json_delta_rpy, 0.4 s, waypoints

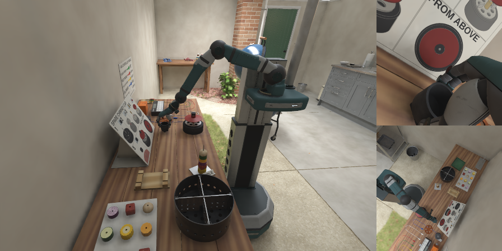R -48 -636 901, 0 0 -100, -19 -98 0, 48, tips 15 16 124, 25 78 125, 6 79 125. Base. Camera 1015 -522 1488, -87 4 -48, 4 100 2

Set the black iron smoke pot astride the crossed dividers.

{"arm": {"position": {"x": 6.1, "y": -9.5, "z": 96.4}, "rotation": {"roll": -0.2, "pitch": 0.0, "yaw": 0.5}, "grip": 0.34, "thumb": {"thumb_x": 2.7, "thumb_y": 34.8, "thumb_z": -10.1}, "index": {"index_x": -2.4, "index_y": -18.5, "index_z": -3.8}, "middle": {"middle_x": -0.2, "middle_y": -18.7, "middle_z": -5.2}}, "base": {"forward": -0.1, "left": 0.0, "turn_left": 0.0}}
